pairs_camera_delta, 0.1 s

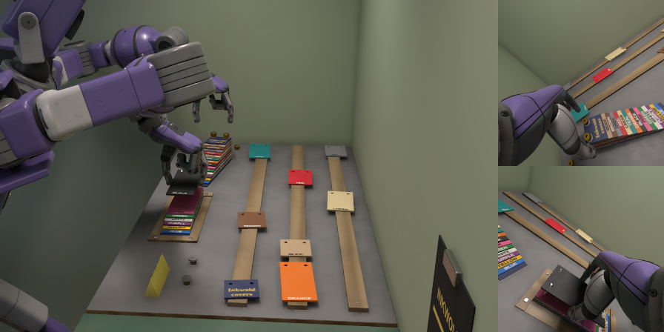R -137 29 1305, 2 93 36, 100 1 -8, 36, tips 15 10 125, 15 78 126, 6 45 63, -10 43 56. L -93 -127 1579, 0 94 35, -100 -2 7, 49, tips 15 -3 125, 15 -90 126, 6 -43 74, -10 -40 66. Base. Camera 558, 0 -94 -35

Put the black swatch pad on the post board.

R: position x=+0 y=+10 z=+4 rotation rx=-0.5 ry=+0.0 rz=+0.0 grip=-15 thumb thumb_x=+1 thumb_y=+14 thumb_z=-1 index index_x=+1 index_y=-14 index_z=-2 middle middle_x=+0 middle_y=+0 middle_z=+0 ring ring_x=+0 ring_y=+0 ring_z=+0 | L: grip=+1 thumb thumb_x=+0 thumb_y=+0 thumb_z=+0 index index_x=+0 index_y=+0 index_z=+0 middle middle_x=+0 middle_y=+0 middle_z=-1 ring ring_x=+0 ring_y=+0 ring_z=-1 | base forward=+0 left=+0 turn_left=+0.0
